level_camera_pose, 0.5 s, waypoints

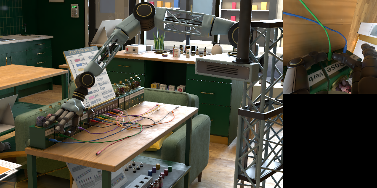R -353 641 1953, -32 85 -42, -37 -52 -77, 15, tips 0 -21 158, 30 103 172, 0 18 160, -30 116 164. Base. Camera 1569, 0 22 98, 100 -2 0
R412660738468585458463448423015t500500500i500500500m500500500r500500500 B500500500

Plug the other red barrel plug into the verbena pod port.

R417654740469585458462449423017i500521485m500501500r500507494
